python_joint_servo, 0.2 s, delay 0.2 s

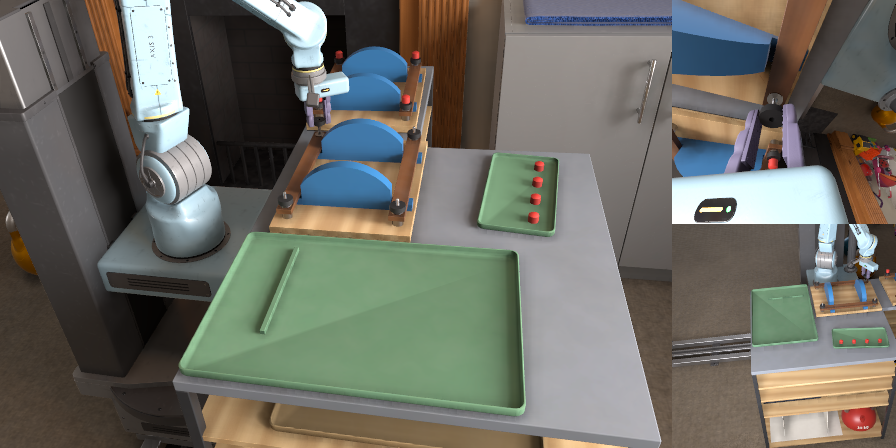R joints 21 -2 55 132 -13 57 -104, 304 172 81, 0 0 -100, -86 -51 0, 25. Torso joints 238. Base. Camera 638 -971 654, -21 79 -58, 98 21 -6
arm.servo_j([0.369, -0.040, 0.956, 2.308, -0.220, 1.003, -1.817])
arm.gripper.move(0.025)
torso.move(0.238)
base.move(0.000, 0.000, 0.000)

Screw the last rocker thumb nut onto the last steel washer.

arm.servo_j([0.363, -0.014, 0.967, 2.324, -0.238, 0.965, -1.770])
arm.gripper.move(0.000)
